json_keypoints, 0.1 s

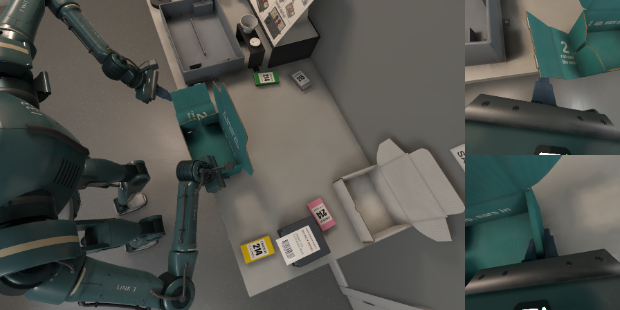R 494 -114 824, 52 1 -85, 2 -100 0, 9. L 404 221 863, 62 -23 -75, -36 -93 -1, 0. Base. Camera 378 -329 1682, 18 30 -94, 93 -36 7
{"right": {"points": [431.1, -115.1, 926.1, 493.3, -99.7, 823.6, 493.8, -128.7, 823.7]}, "left": {"points": [329.7, 248.7, 952.6, 400.6, 211.4, 862.7, 407.8, 230.0, 862.9]}, "base": [0.0, 0.0, 0.000]}

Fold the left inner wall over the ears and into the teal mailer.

{"right": {"points": [430.1, -115.1, 921.8, 493.6, -103.9, 820.1, 494.2, -123.9, 820.3]}, "left": {"points": [335.2, 217.8, 989.9, 406.1, 186.0, 898.0, 412.0, 205.1, 898.1]}}
